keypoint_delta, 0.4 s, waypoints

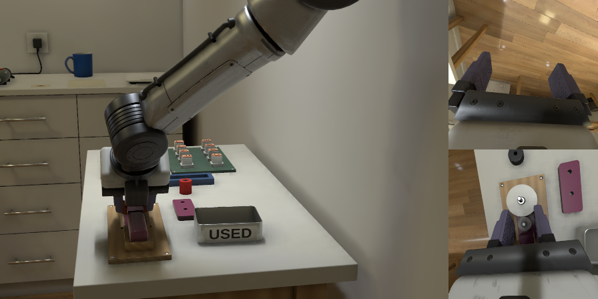R -137 300 903, -13 75 65, 98 0 19, 34. L -495 132 907, 0 100 0, -94 0 -33, 94. Camera 344, 0 24 97, 100 -1 0

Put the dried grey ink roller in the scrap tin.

R500500500520500503482500496 L500500500
